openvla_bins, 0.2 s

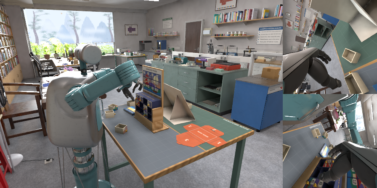R -77 27 1237, 40 79 46, -48 -25 84, 68, tips 15 5 125, 21 88 125, 4 88 126. L -44 -34 1678, -26 81 53, -67 24 -70, 72, tips 15 -3 124, 21 -90 125, 4 -90 125. Base. Camera 628, -3 -95 -30

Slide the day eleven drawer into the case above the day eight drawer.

128 128 128 128 128 128 182 128 128 128 128 128 128 128 128 128 128 131 135 129 85 115 192 128 128 128 128 128 128 128 128 128 128 128 128
